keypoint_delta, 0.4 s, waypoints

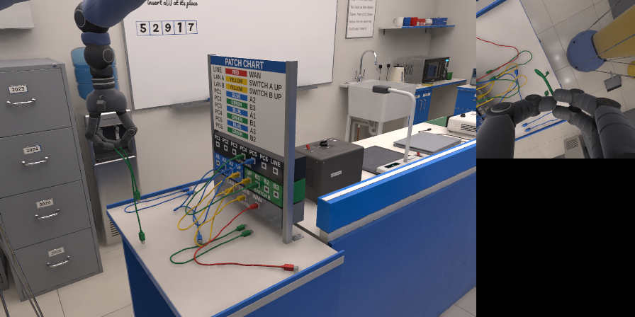R -377 321 1002, 1 100 0, -100 1 -9, 0, tips 0 -10 159, 15 5 160, -15 5 161. Base. Camera 1464, -1 34 94, 100 2 0

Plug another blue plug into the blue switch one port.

R500500500505500500496500500t500512492i500490494m500489494 B500500500
